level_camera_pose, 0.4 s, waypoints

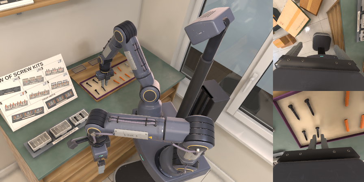R -77 1077 1093, 0 100 0, 82 0 57, 15. L -47 816 428, 0 100 0, -35 0 94, 110. Base. Camera 1135, 9 71 70, 99 -13 0
R481769523500600500582500557015 L488704357500600500465500594110 B500500500

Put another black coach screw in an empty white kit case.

R480778523500600500582500557015
